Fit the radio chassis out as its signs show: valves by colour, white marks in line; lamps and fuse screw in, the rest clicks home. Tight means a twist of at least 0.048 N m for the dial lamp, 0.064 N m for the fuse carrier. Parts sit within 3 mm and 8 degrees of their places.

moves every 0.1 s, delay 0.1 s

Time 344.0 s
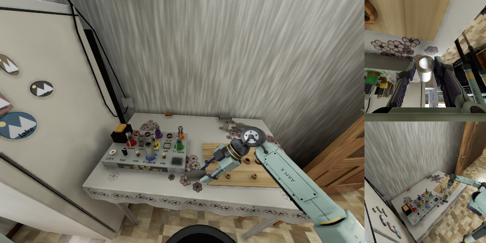C538 R524622318439579491515500401041e595598244 E520538

R499467500e502485507
R500467500e502485506
R500468500e502483505
R500472500e501486506
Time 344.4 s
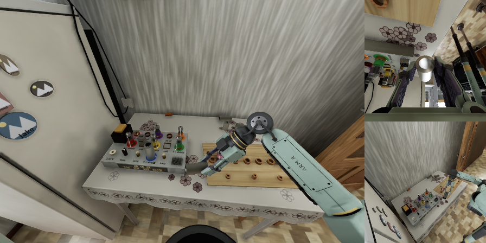C538 R524607318439579491515501401041e596590246 E520538

R500478501500500500500
R503492505502498497500
R507504510505495493500
R510512515508493490500
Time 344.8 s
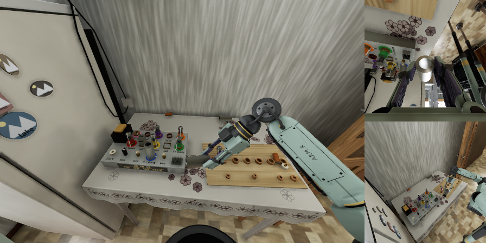C538 R525598319441580491516501401041e596584249 E520538

R511514518509493488500
R511513520509493487500
R512511521510492487500
R512509522510492487500
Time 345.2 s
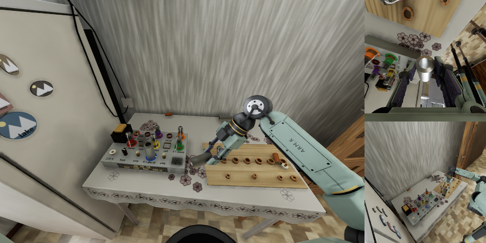C538 R529603325454588495526508404041e596581255 E520538

R512508523510492487500
R511506524510492487500
R511505525510492487500
R510503526510492488500
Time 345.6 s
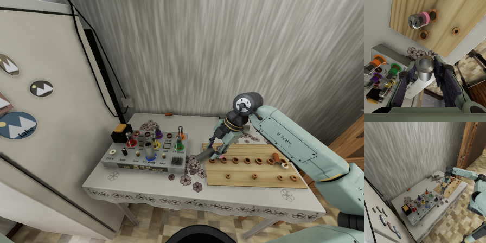C538 R535607336474596505542516411041e595577260 E520538

R509501527510492488500e497494513
R509499527510492487500e497494513
R508497527510492487500
R507495528510492488500
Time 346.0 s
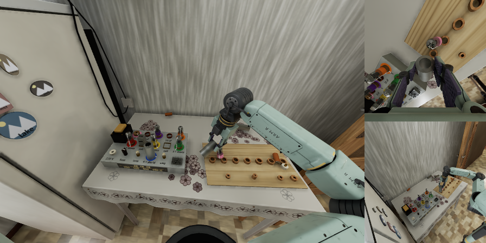C538 R539608348491598516556519419041e593574266 E520538

R506494529511492488500
R505493529511492487500
R504491529510493487500
R502488529511493487500
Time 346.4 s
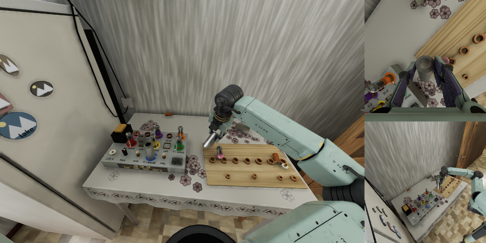C538 R542606359505596529567518428041e591569272 E520538

R502487528511493488500
R500485529511492488500
R499483528510493488500
R497481528511493487500
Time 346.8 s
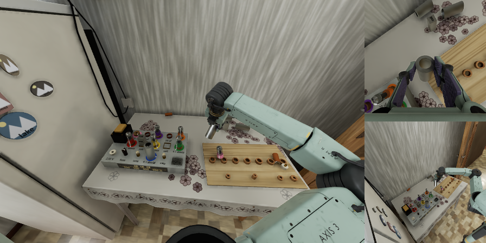C538 R543601372518588544578514439041e588564277 E520538

R495481527511493488500
R494478527511493487500
R493478526511494488500
R493479522510495490500
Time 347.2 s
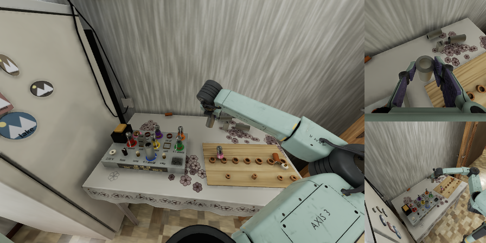C538 R541591385530573561587506451041e585558283 E520538

R494484517508496492500
R497500509505498495500
R498517503
R499529500
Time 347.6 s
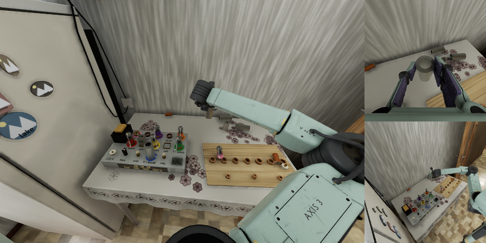C538 R539585393534562571590500456041e582555286 E520538

R500534499
R500537499
R500537500
R500538500
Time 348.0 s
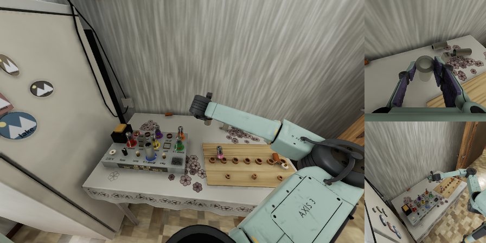C538 R539599393534561571590500456041e583562287 E520538

R500535500
R500530500
R500522500
R500513500
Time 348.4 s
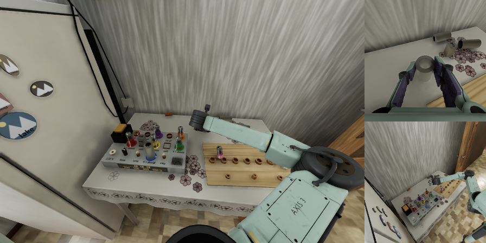C538 R539615393534561571590500456041e584570289 E520538

R500506499
hold
R500500500
hold
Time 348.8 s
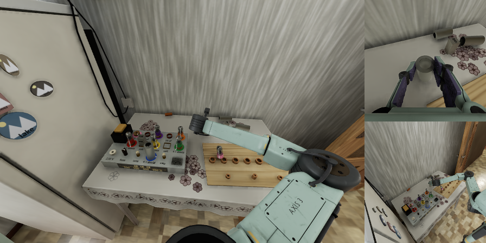C538 R539618393534561571590500456041e584573289 E520538

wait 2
R500501500499500500500
R499502500
R499503500499500500500
R500504500
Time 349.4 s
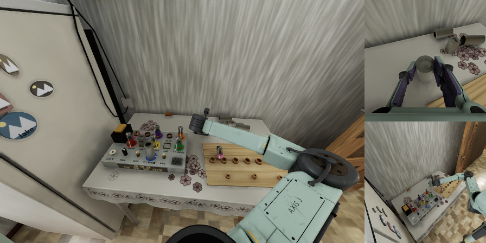C538 R538619393534562570590500456041e584573289 E520538

R500505500
R500505500
R500504500
R500503500
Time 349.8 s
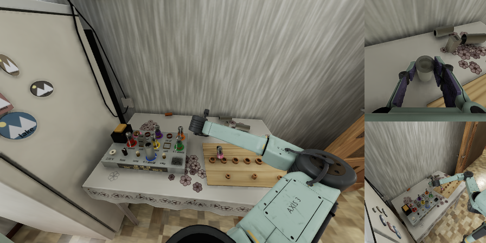C538 R538621393534562570590500456041e584574290 E520538

R500502500
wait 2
R500501500
R500502500
hold
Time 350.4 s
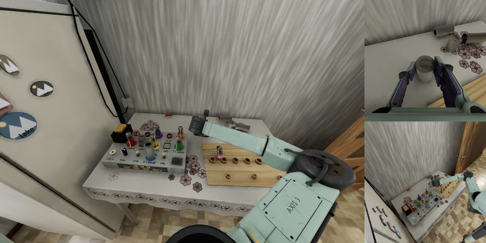C538 R538622393534562570590500456041e584574290 E520538

hold
R500501500500500500512
hold
hold
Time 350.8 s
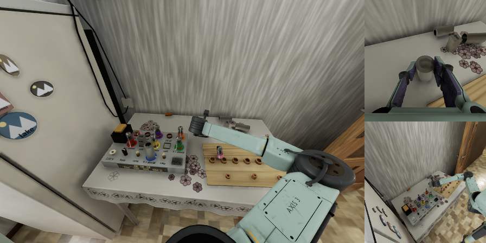C538 R538622393534562571590500456042e584574290 E520538

R500498500
R500493500
R500487500
R500482500
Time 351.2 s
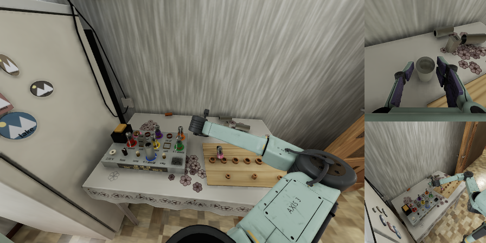C538 R538620393534562570590500456053e584574290 E520538

R500479500e500485497
R501478500
R501479501499500500500
R506490502497504502500
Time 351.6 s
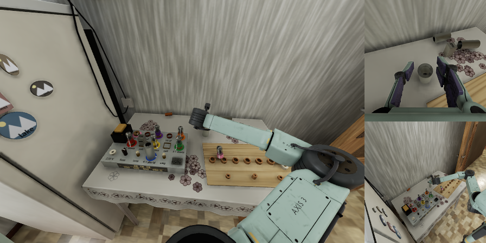C538 R538611393534562570590500457053e584568289 E520538

R511500504495508504500
R514506505494511506500
R514507505493512507500
R513506504492513508500
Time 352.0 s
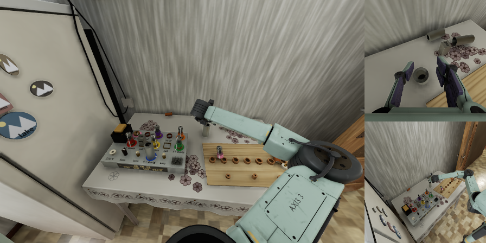C538 R543611395538570561584502445053e582567291 E520538

R512505503491513508500
R509505501491513509500
R506504501491513509500
R504503500492512509500
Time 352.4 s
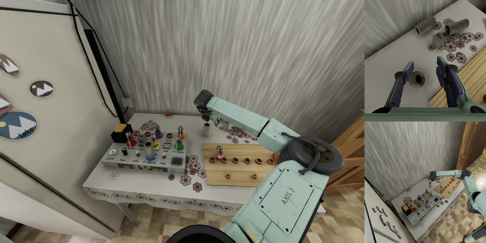C538 R548613396538582543571504430053e579568296 E520538

R502502500492511510500
R500501499492511510500
R496500499492511510500
R494499499491511511500
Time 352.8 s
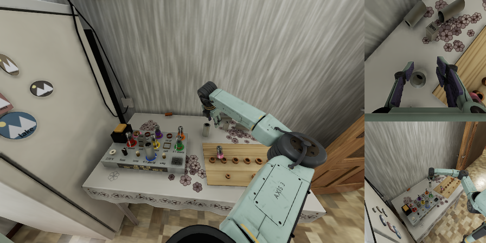C538 R548614395531592526557504418053e576569301 E520538

R493497499491510512500
R491495499492509512500
R489495499493509512500
R488494499493508511500e490495509
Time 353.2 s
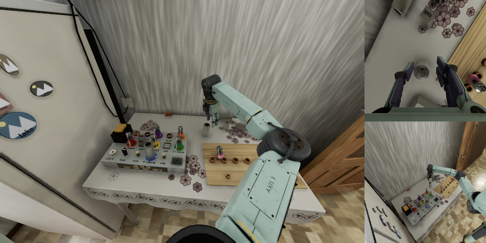C538 R545612395516598510543503410053e571570307 E520538

R490494500494506510500e491488507
R492493500496505508500
R493494500497504506500
R495497501498502504500
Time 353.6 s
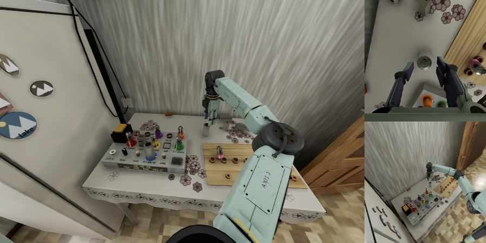C538 R541609395502600502534501406053e567567310 E520538

hold
R500500500
hold
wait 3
R500507500
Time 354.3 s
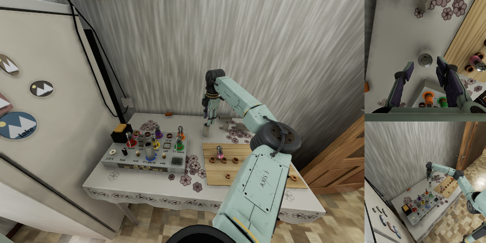C538 R540609395500600500533500406053e566568311 E520538

R500513500
R500516500
R500516500
R500516500
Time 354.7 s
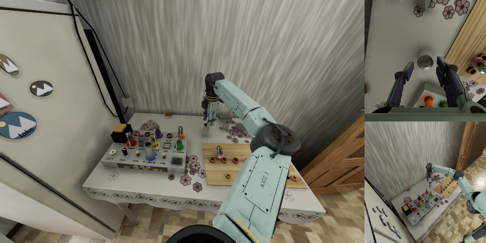C538 R540613395500600500533500406053e567570311 E520538

R500515500
R500513500
R500510500
R500505500
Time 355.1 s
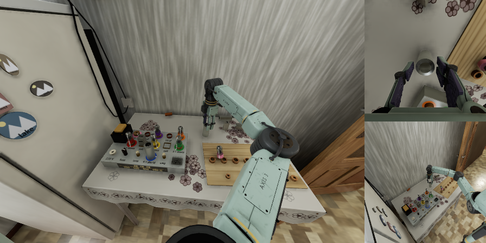C538 R540620395500600500533500406053e568573310 E520538

hold
hold
R500500500500500500478
hold
hold
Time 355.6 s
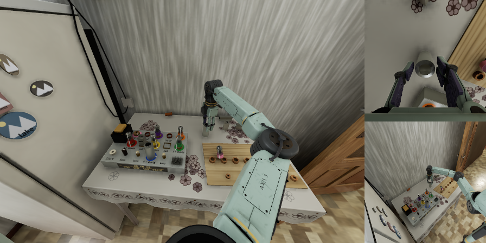C538 R540621395500600500533500406053e568574310 E520538

hold
hold
hold
hold
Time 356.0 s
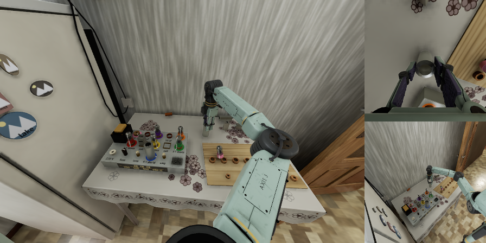C538 R540621395500600500533500406041e568574310 E520538

hold
hold
hold
R500493500
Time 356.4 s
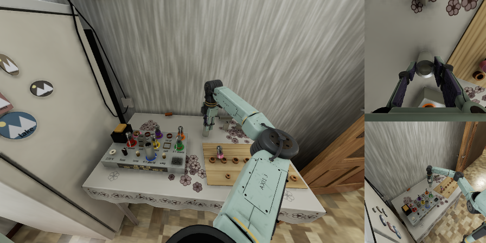C538 R540621395500600500533500406041e568574310 E520538

R499486500
R499478499
R497471497
R492463493500495500500e497476498
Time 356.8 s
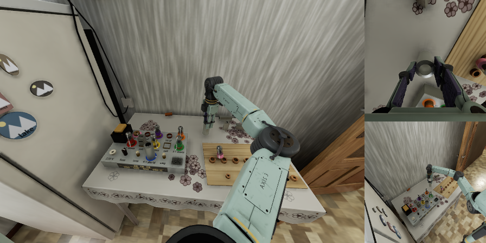C538 R539616395500600500533500406041e568571310 E520538

R486459488499490500500e496469495
R479459481499487500500
R473464477500486500500
R469469473500485500500
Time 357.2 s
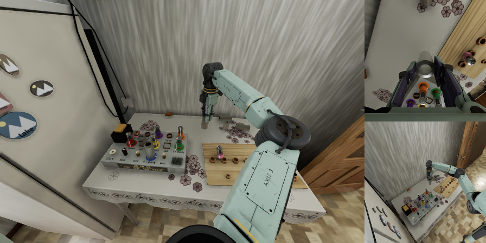C538 R535601391500600500542500409041e566559309 E520538

R466473471499485500500
R464478469499485500500
R463482468499485501500
R462486467499485501500
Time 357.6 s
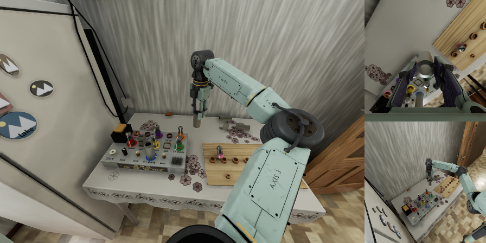C538 R519587377501600501564500423041e566553306 E520538

R463490467499485500500
R466496470499485500500
R470500474499484501500
R480507484499486501500e499501502
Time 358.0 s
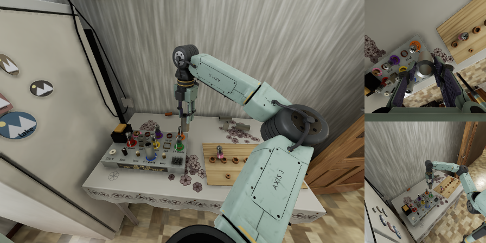C538 R505582365501600500578499437041e565550305 E520538

R488512491500488501500e501497498
R495511496500491501500e502498497
R499505499500495500500
R500502500
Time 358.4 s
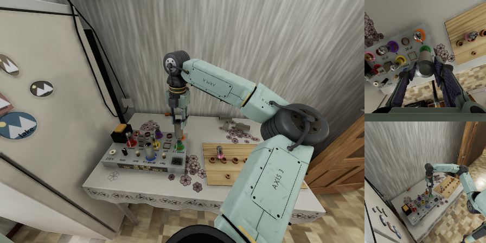C538 R497586358500600500589500455041e565549305 E520538

R500501500
hold
hold
hold
R500504500
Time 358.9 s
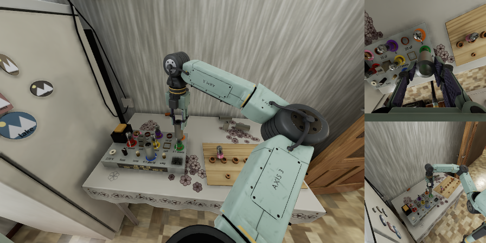C538 R497586358501600500590500456041e565550305 E520538

R500509500
R500515501
R500520501
R500524500
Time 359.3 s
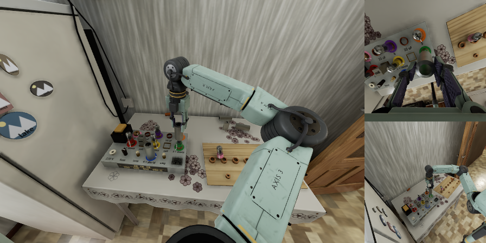C538 R497591359501600500590500456041e566551305 E520538

R500526499
R500523500
R500519500
R500515500
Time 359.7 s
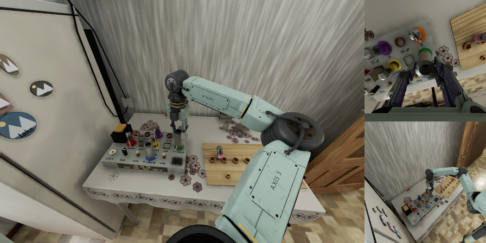C538 R497602359500600500590500456041e568556306 E520538

R500512500
R500510500
R500510500
R500512500
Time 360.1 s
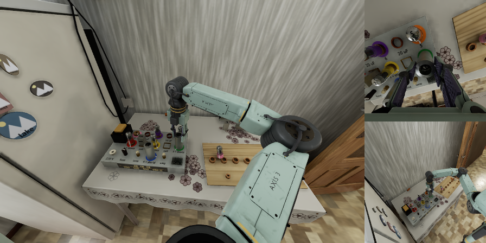C538 R497607359500600500590500456041e569559306 E520538

R500514500
R500515500
hold
hold
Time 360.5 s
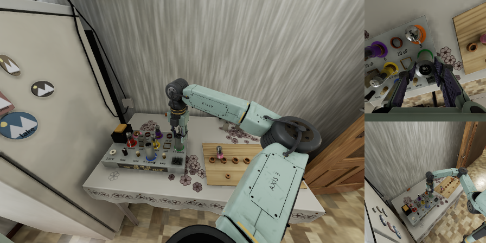C538 R497608359501600501590500456042e569559306 E520538

hold
R500505501
R500501501499499501510
R500500501499499501509
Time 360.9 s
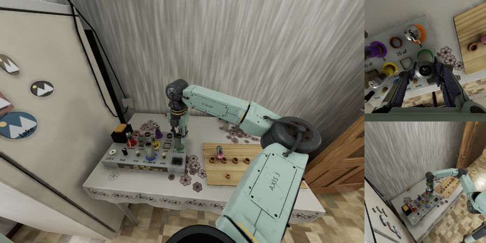C538 R497609358501600500590500456041e569559306 E520538

hold
hold
R500498500
R501493500
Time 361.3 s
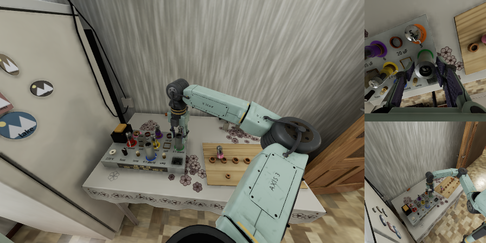C538 R497609359500600500590500457050e569560306 E520538

R501487500
R500481500e497494501
R500478500
R499476500
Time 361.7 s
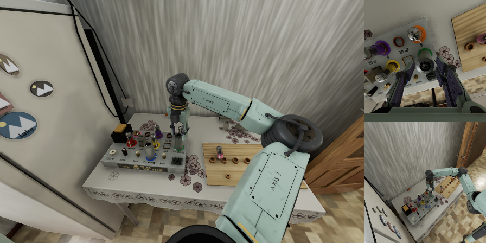C538 R497604359500600500590500457050e569558306 E520538

R500476500
R500481500
R500488500
hold
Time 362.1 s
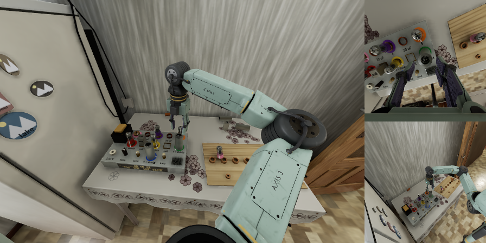C538 R497594359500600500590500457050e567553305 E520538

R500499500
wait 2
B501498501
B505492505
B511484511
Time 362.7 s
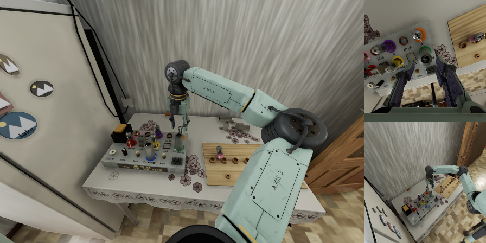C538 R497593359500600500590500457050e567553305 E520538

B517476516
B521470520
B524466523
B525464525
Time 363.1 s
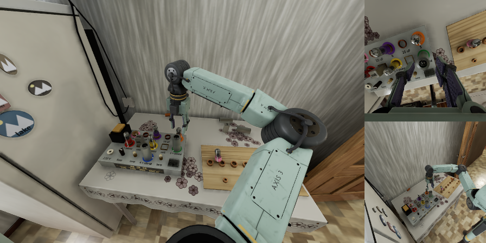C538 R497593359500600500590500457050e568553307 E520538

B526463525
B525465524
B522469521
B517475517
